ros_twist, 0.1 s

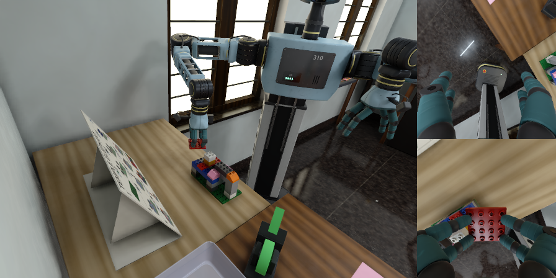R 366 -367 123, 1 0 -100, -95 -32 -1, 41, tips 19 -29 114, 19 28 114, -19 29 114, -19 -29 114. L 431 150 312, -1 0 -100, 19 -98 0, 112, tips 19 66 131, 19 -66 131, -19 -66 131, -19 66 131. Base. Camera 1117 -221 624, -84 -12 -53, -18 98 8

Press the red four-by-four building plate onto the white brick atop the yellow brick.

right_twist: {linear: {x: 0.103, y: 0.140, z: 0.025}, angular: {x: -0.01, y: 0.00, z: 1.20}}
right_gripper: {position: 0.026}
right_thumb: {thumb_x: 0.000, thumb_y: 0.000, thumb_z: 0.000}
right_index: {index_x: 0.000, index_y: 0.000, index_z: 0.000}
right_middle: {middle_x: 0.000, middle_y: 0.000, middle_z: 0.000}
right_ring: {ring_x: 0.000, ring_y: 0.000, ring_z: 0.000}
left_twist: {linear: {x: 0.000, y: 0.000, z: 0.000}, angular: {x: 0.00, y: 0.00, z: 0.00}}
left_gripper: {position: 0.112}
left_thumb: {thumb_x: 0.000, thumb_y: 0.000, thumb_z: 0.000}
left_index: {index_x: 0.000, index_y: 0.000, index_z: 0.000}
left_middle: {middle_x: 0.000, middle_y: 0.000, middle_z: 0.000}
left_ring: {ring_x: 0.000, ring_y: 0.000, ring_z: 0.000}
cmd_vel: {linear: {x: 0.000, y: 0.000}, angular: {z: 0.00}}
